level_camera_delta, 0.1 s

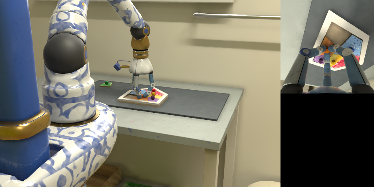R -1 423 1274, 0 100 0, 42 0 91, 9, tips 0 -12 146, 10 6 146, -12 7 146. Base. Camera 1240, 0 31 95, 100 1 0

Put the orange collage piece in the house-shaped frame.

R502501499500500500491t500514492i481489487m518489489 B500500500
